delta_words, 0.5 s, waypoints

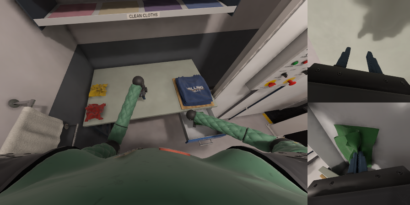R 423 940 403, 55 81 23, -82 57 -5, 2. L -89 781 554, 14 99 8, -2 -8 100, 45. Base. Head 0 58. Camera 1664, 0 85 52, 100 0 0

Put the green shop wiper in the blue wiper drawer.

R left 4 down 2 tipright 2 close 2 L down 1 tipaway 0 B500500500 E500499
